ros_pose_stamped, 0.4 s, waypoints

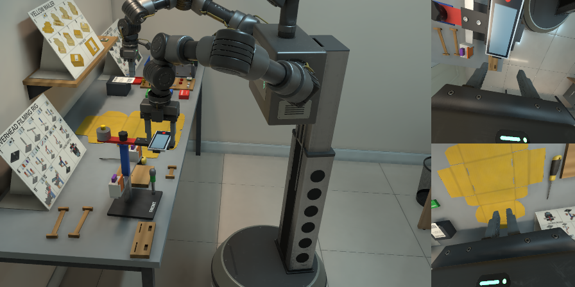R 619 -340 298, 0 0 -100, 13 99 0, 15. L 509 307 335, 0 -1 -100, -97 25 0, 63. Base. Camera 519 1489 1002, -13 -85 -50, -99 13 4
right_pose: {position: {x: 0.6191, y: -0.3404, z: 0.2981}, orientation: {x: -0.065, y: -0.998, z: -0.002, w: 0.000}}
right_gripper: {position: 0.0152}
left_pose: {position: {x: 0.5094, y: 0.3066, z: 0.3351}, orientation: {x: 0.611, y: -0.791, z: 0.004, w: 0.001}}
left_gripper: {position: 0.0634}
base: {forward: 0.0000, left: 0.0000, turn_left: 0.000}

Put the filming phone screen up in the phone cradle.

right_pose: {position: {x: 0.6191, y: -0.3402, z: 0.2980}, orientation: {x: -0.065, y: -0.998, z: -0.002, w: 0.000}}
left_pose: {position: {x: 0.5094, y: 0.3818, z: 0.3550}, orientation: {x: 0.611, y: -0.791, z: 0.002, w: 0.001}}
